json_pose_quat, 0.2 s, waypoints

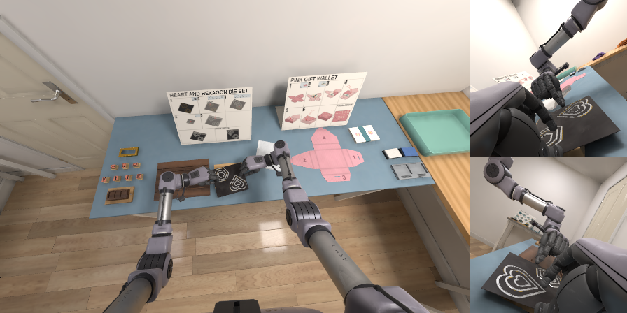R 470 -61 35, -20 54 -82, -1 84 55, 9, tips 15 29 124, 22 64 126, 5 44 75, -11 40 66, -27 38 60. L 442 91 36, 4 -57 -82, -33 77 -55, 9, tips 15 -30 124, 22 -64 125, 5 -44 74, -11 -40 67, -27 -38 60. Base. Head -3 66. Camera 220 -3 831, 41 -2 -91, -5 -100 0
{"right": {"position": [0.470, -0.061, 0.035], "rotation": [0.095, 0.032, -0.953, -0.285], "gripper": 0.009, "thumb": [0.015, 0.029, 0.124], "index": [0.022, 0.064, 0.126], "middle": [0.005, 0.044, 0.075], "ring": [-0.011, 0.040, 0.066], "little": [-0.027, 0.038, 0.060]}, "left": {"position": [0.442, 0.091, 0.036], "rotation": [0.033, 0.167, -0.940, 0.297], "gripper": 0.009, "thumb": [0.015, -0.030, 0.124], "index": [0.022, -0.064, 0.125], "middle": [0.005, -0.044, 0.074], "ring": [-0.011, -0.040, 0.067], "little": [-0.027, -0.038, 0.060]}, "base": [0.000, 0.000, 0.000], "head": [-0.052, 1.150]}

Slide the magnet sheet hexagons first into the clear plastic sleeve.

{"right": {"position": [0.470, -0.055, 0.035], "middle": [0.005, 0.043, 0.074]}, "left": {"position": [0.443, 0.089, 0.036], "rotation": [0.034, 0.167, -0.940, 0.297], "gripper": 0.010, "index": [0.022, -0.063, 0.126], "middle": [0.005, -0.044, 0.075], "ring": [-0.011, -0.040, 0.066]}, "head": [-0.054, 1.150]}
